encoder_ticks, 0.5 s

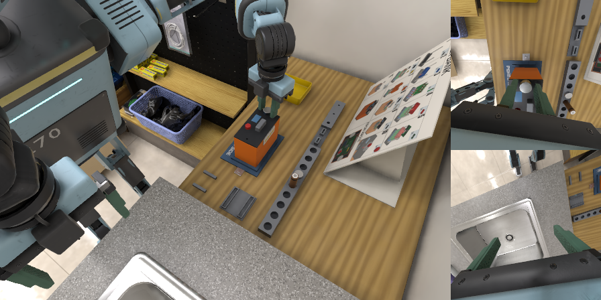R joints 137 26 -85 93 -67 103 -109, 461 -100 328, 0 0 -100, 0 100 0, 110. L joints -21 104 39 116 97 -81 -60, 403 419 127, -1 0 -100, 99 -10 -1, 33. Torso joints 441. Base. Camera 701 -58 692, -42 42 -80, 76 65 -6
3602,2345,1077,3110,1283,3222,806,110,1806,3237,2492,3371,3153,1129,1360,33,441,0,0,2048

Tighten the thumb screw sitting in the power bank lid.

3602,2345,1077,3111,1283,3222,806,110,1816,3234,2481,3373,3154,1134,2107,33,441,0,0,2048
